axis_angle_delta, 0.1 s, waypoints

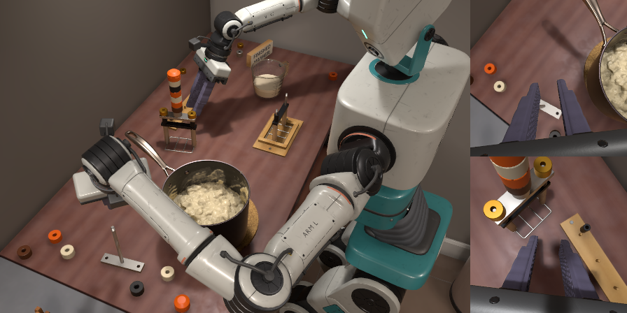R 585 18 84, 22 37 -90, 85 -53 -1, 32. L 450 460 193, 36 -30 -88, -62 -78 1, 26. Base. Camera -90 881 941, 38 -61 -69, -85 -53 0

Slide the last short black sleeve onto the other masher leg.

right position: 6.7 0.6 -1.4; rotation: 0.19 -0.69 -0.70 0.8
left position: 0.2 3.0 -1.9; rotation: 0.24 0.16 -0.96 5.2
base: 0.0 0.0 -0.1
